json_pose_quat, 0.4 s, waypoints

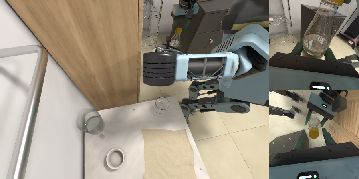R 367 75 321, 0 0 -100, 75 66 -1, 52. L 365 61 205, 4 -97 -25, -100 -4 0, 60. Camera 218 721 750, 29 -40 -87, -83 -55 -2
{"right": {"position": [0.367, 0.075, 0.321], "rotation": [0.001, -0.412, -0.911, 0.003], "gripper": 0.052}, "left": {"position": [0.365, 0.061, 0.205], "rotation": [0.426, 0.570, -0.547, 0.440], "gripper": 0.060}}

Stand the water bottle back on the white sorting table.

{"right": {"position": [0.366, 0.075, 0.330], "rotation": [-0.003, -0.416, -0.909, 0.004]}, "left": {"rotation": [0.427, 0.570, -0.548, 0.439], "gripper": 0.056}}
